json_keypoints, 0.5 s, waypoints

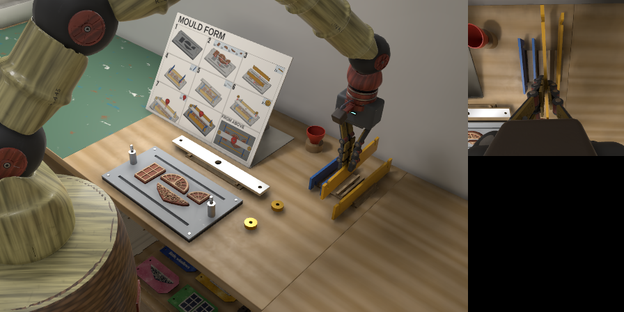R 686 275 98, 0 1 -100, 69 -72 0, 5. Base. Camera 319 -649 834, 8 79 -60, 100 -10 1
{"arm": {"points": [686.4, 273.9, 218.0, 677.9, 283.7, 98.1, 695.0, 265.7, 98.0]}, "base": [0.0, 0.0, 0.000]}

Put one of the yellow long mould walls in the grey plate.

{"arm": {"points": [527.2, 226.6, 233.4, 517.2, 228.5, 113.4, 536.8, 224.5, 113.4]}, "base": [0.1, 0.0, 0.000]}
